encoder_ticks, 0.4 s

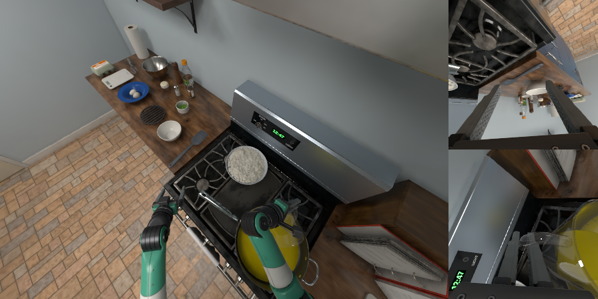R joints -21 5 106 120 107 133, 319 -292 238, 20 -81 -55, -64 32 -70, 13. L joints 0 0 101 0 -54 0, 449 200 162, 73 0 -68, 0 100 0, 80. Torso joints 638. Base. Camera 264 -8 841, 47 -6 -88, -12 -99 0
1808,2102,3256,3413,3266,3560,13,2048,2048,3198,2049,1435,2046,80,638,0,0,2048

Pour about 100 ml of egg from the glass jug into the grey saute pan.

1728,2037,3281,3328,3249,3696,0,2048,2049,3197,2049,1435,2046,80,638,0,0,2048
